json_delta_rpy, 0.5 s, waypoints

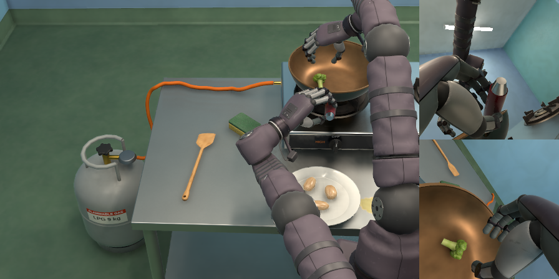R 321 -831 235, 15 -31 -94, 97 24 8, 48, tips 15 10 140, 21 74 141, 4 74 140, -12 74 136, -27 76 121. L 265 -582 239, -60 -69 -41, 23 34 -91, 22, tips 14 -25 140, 21 -62 141, 4 -62 140, -12 -56 136, -27 -59 121. Camera 155 669 1266, 26 -69 -67, -95 -31 -5

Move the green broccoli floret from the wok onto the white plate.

{"right": {"position": {"x": 5.5, "y": 6.7, "z": -73.4}, "grip": 0.50, "thumb": {"thumb_x": 0.1, "thumb_y": -4.5, "thumb_z": 0.0}, "index": {"index_x": 0.7, "index_y": 4.3, "index_z": 0.0}, "middle": {"middle_x": 0.0, "middle_y": 4.3, "middle_z": 0.7}, "ring": {"ring_x": 0.0, "ring_y": 5.0, "ring_z": 0.0}, "little": {"little_x": 0.0, "little_y": 4.9, "little_z": -0.1}}, "left": {"position": {"x": 0.0, "y": -0.1, "z": 0.2}, "grip": 0.07, "thumb": {"thumb_x": 0.4, "thumb_y": -15.9, "thumb_z": -4.0}, "index": {"index_x": -0.7, "index_y": 9.6, "index_z": -3.0}, "middle": {"middle_x": 0.3, "middle_y": 4.8, "middle_z": -1.8}, "ring": {"ring_x": 0.0, "ring_y": 0.1, "ring_z": 0.0}, "little": {"little_x": 0.0, "little_y": 0.1, "little_z": 0.0}}}
